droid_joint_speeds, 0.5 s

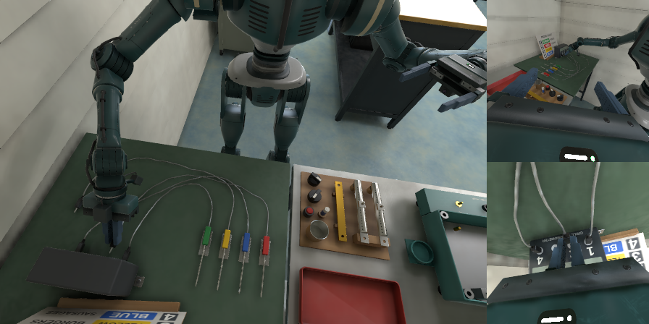R joints 42 49 -48 77 41 -49 32, 626 -391 50, 64 -7 -76, 10 100 -1, 11. L joints -23 43 53 120 132 -86 120, 304 332 319, 40 -90 -18, -92 -38 -12, 110. Torso joints 479. Base. Camera 747 -89 675, -52 2 -86, -5 100 6

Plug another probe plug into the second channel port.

[0.02, -0.02, 0.00, -0.04, 0.01, 0.00, -0.02, 1.00, 0.00, 0.00, 0.00, 0.00, 0.00, 0.00, 0.00, 0.00, 0.000, 0.000, 0.000, 0.000]
